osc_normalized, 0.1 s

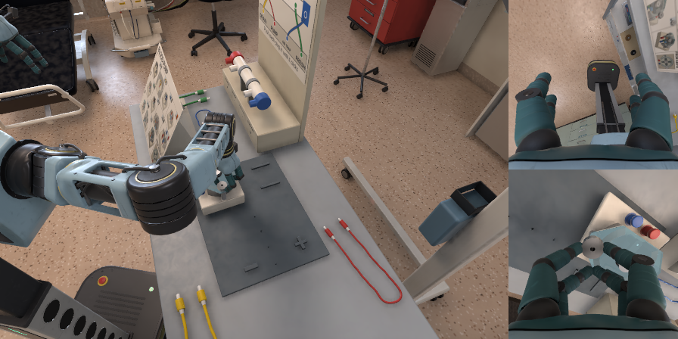R 289 -503 124, 0 1 -100, 47 88 1, 22, tips 19 -20 131, 19 19 131, -19 6 126, -19 -7 126. L 446 137 356, 0 0 -100, 0 -100 0, 112, tips 19 66 131, 19 -66 131, -19 -66 131, -19 66 131. Base. Camera -233 -677 848, 62 10 -78, 16 -99 0

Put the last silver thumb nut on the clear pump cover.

[-0.017, -0.012, 0.000, 0.001, 0.002, -0.295, 0.87, 0.000, 0.000, 0.000, 0.000, 0.000, 0.000, 0.000, 0.000, 0.000, 0.000, 0.000, 0.000, 0.000, 0.000, 0.000, 0.000, 0.000, 0.000, -1.00, 0.000, 0.000, 0.000, 0.000, 0.000, 0.000, 0.000, 0.000, 0.000, 0.000, 0.000, 0.000, 0.000, 0.000, 0.000]
